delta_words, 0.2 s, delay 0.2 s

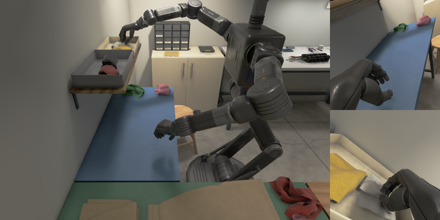R -261 355 1348, -38 93 -1, -93 -38 -2, 0, tips 15 41 123, 21 56 125, 4 57 125, -13 51 122, -28 53 109. L 11 636 748, -1 96 28, 72 20 -67, 22, tips 15 -28 125, 21 -65 125, 4 -66 126, -13 -66 122, -28 -68 109. Base. Camera 1538, 0 55 84, 100 0 0

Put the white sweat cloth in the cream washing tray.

R right 3 down 7 tipright 2t501497501i500500499m500500500r500506500l500505500 Lt500499500i500500500m500500500r500500500l500500500 B500500500
